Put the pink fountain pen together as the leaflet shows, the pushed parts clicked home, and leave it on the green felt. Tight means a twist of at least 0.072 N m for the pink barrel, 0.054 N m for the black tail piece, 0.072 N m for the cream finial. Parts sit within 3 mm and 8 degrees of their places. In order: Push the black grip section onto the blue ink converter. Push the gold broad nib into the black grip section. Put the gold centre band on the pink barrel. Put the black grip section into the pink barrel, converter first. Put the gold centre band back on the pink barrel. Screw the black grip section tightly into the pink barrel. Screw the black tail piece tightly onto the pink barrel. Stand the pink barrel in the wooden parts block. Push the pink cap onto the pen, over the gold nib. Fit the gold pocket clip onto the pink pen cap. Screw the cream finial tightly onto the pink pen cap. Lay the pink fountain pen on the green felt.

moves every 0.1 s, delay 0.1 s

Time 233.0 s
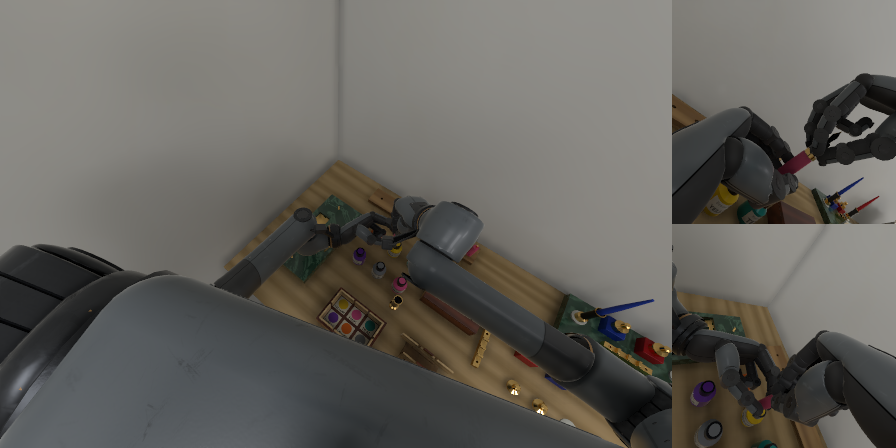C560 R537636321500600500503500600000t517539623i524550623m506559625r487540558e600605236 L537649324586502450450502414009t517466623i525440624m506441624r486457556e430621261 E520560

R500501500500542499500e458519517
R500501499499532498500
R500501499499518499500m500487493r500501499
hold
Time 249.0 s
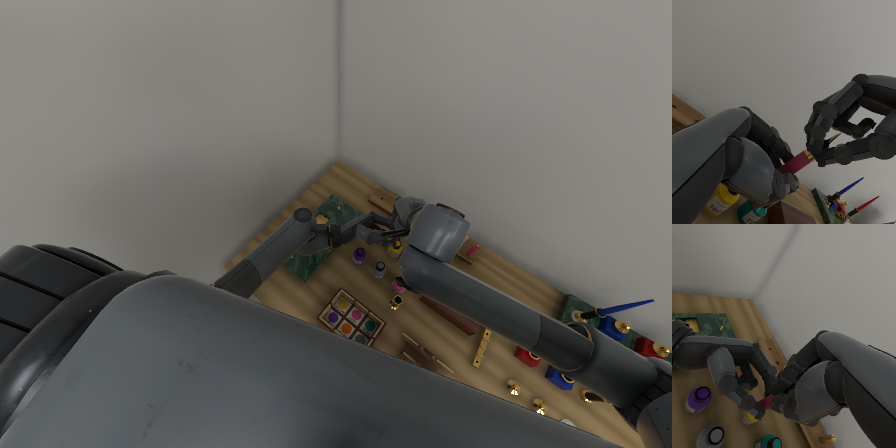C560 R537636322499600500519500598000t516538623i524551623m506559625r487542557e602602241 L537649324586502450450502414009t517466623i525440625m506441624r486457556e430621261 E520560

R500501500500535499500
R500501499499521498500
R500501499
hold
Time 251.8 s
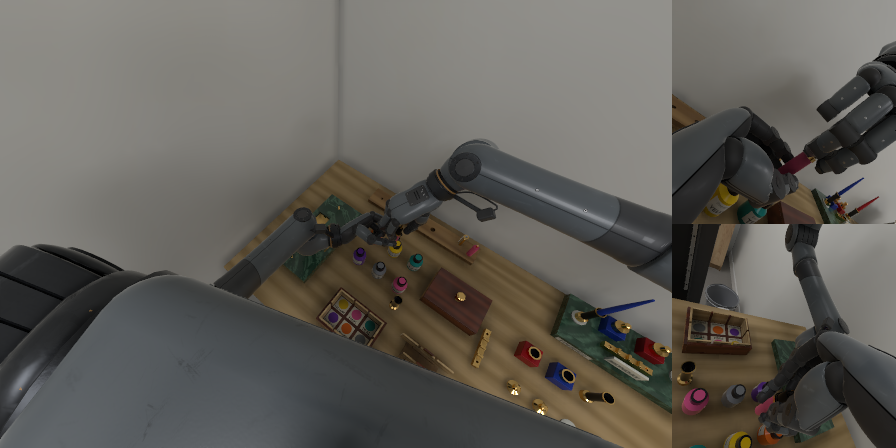C560 R538637321501600500404501471019t516529624i525564625m506564624r487540566e612569263 L537649324586501450450502414009t517466623i525441624m506441624r486457556e430621261 E520560

R499499500500484500500
hold
hold
Rt501504500i500497500m500497500
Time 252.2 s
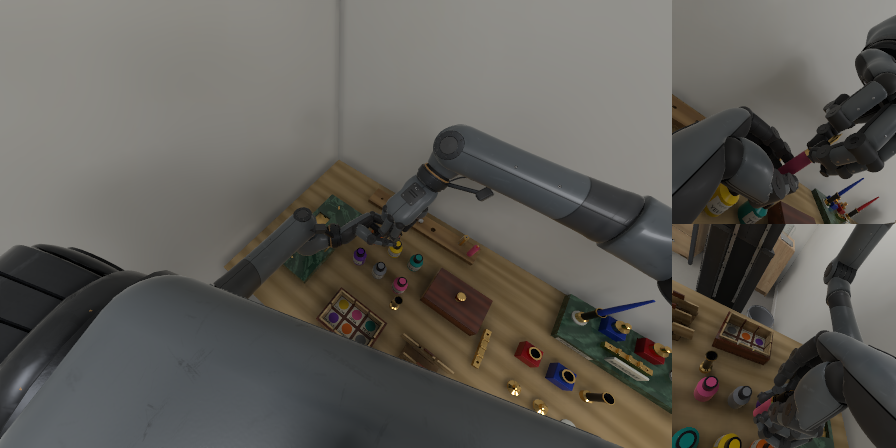C560 R538637321501600500416500446019t516529624i525564625m506564624r487540566e607570269 L537649324586501450450502414009t517466623i525441624m506441624r486457556e431621261 E520560

Rt501505500i500496500m500496500
Rt500505500i500496500m500496500
R500500500500501500500t500505500i500495500m500496500
Rt500500499i500495500m500496500
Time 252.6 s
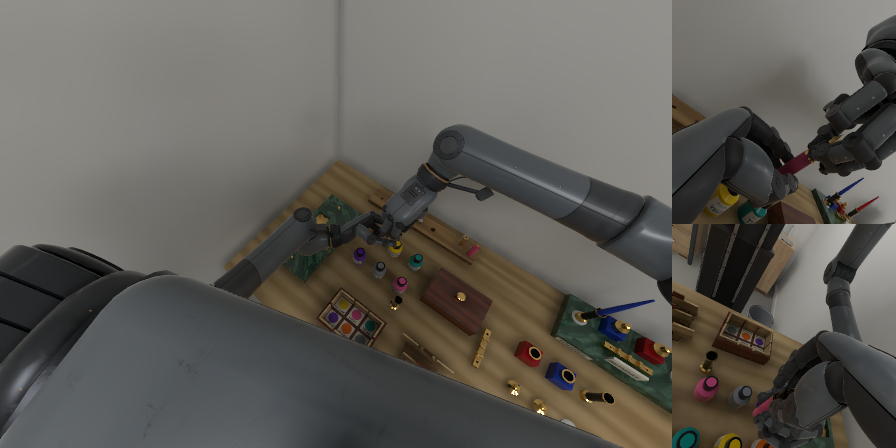C560 R537637321501600500416500446012t517533624i525561625m506561624r487540566e607570269 L537649324586501450450502414009t516466623i525441624m506441624r486457556e431621261 E520560

R500500499500501500500t500499500i500495500m500496500
R500500499500505500500i500495500m500495500
R500500500500511500500i500495500m500495500
R500499500500519500500t500501500i500497500m500501500e511497487
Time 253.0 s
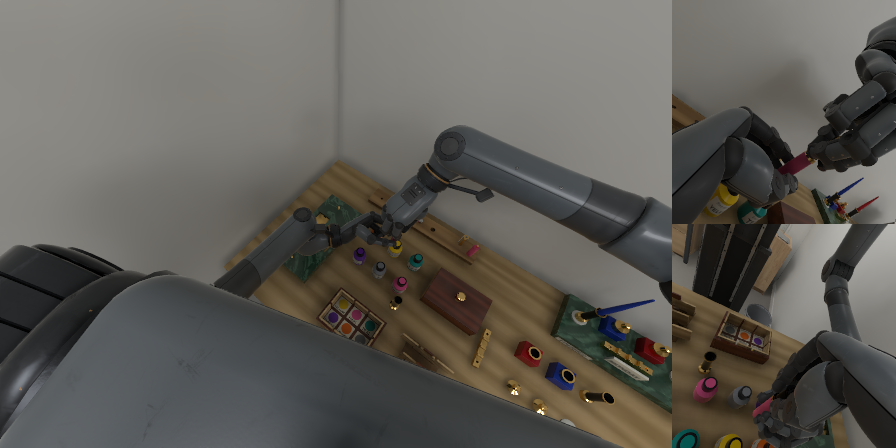C560 R537637321501600500414500449007t516532624i524556625m506556624r487540566e608570268 L537649324586501450450502414009t516466623i525441624m506441624r486457556e430621261 E520560

R500500500500527500500t501507498i500499499m500499499
R501501500501538500500t501511497i500498498m500498498r500500497
R501501500501546500500t502515496i500496498m500494497
R500500499501548500500t502514495i500494497m500492496r500500497
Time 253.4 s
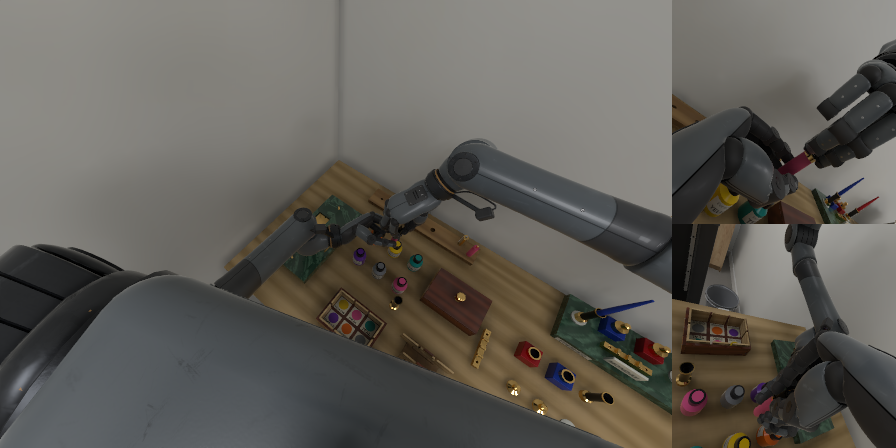C560 R537637321501600499401501489004t516534623i524554624m506556625r487540566e614570260 L537649324586501450450502414009t516466623i525441624m506441624r486457556e431621261 E520560

R500500499501547500500m500491496r500500497
R499501500501546501500i499493497m500489495r500500497
R499501500501546500500t502513496
R499501500501547500500r500500497
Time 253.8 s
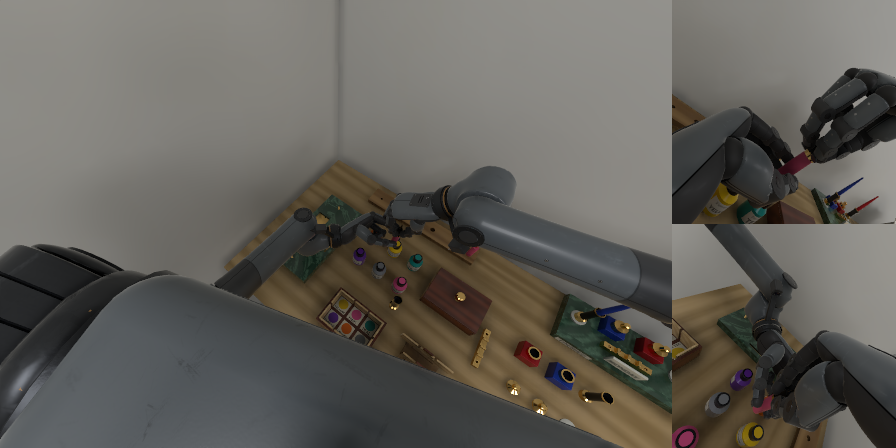C560 R537637321501600499417501556002t516536623i524553623m506557625r487540562e619572247 L537649324586501450450502414009t516466623i525441624m506441624r486457556e431621261 E520560

R499501501501549500500 Lt504481493
R499501501501551499500
R499501501500552499500i500495499r500501498
R500501501500552499500
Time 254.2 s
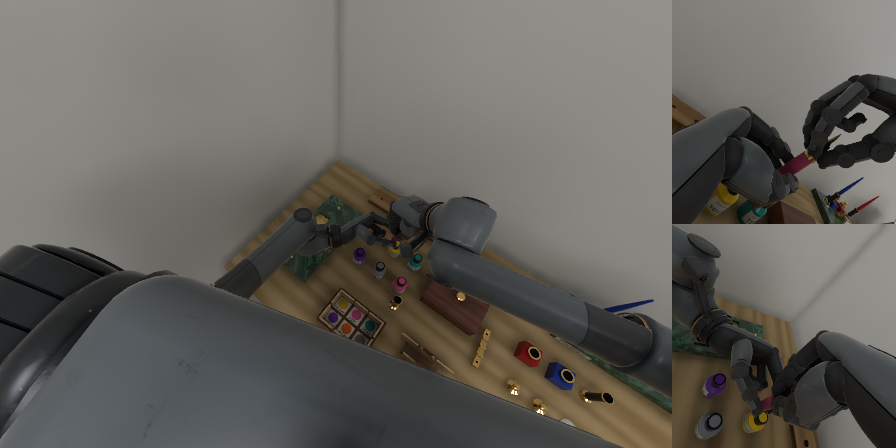C560 R536637321500600499476501597002t516536623i524552623m506557625r487540559e612590241 L537649324586502450450502414009t517466623i525441624m506441624r486457556e430621261 E520560

R500501501500551499500e458535518
R500501501500545499500r500501499
R500501500500537498500
R500501499499524498500
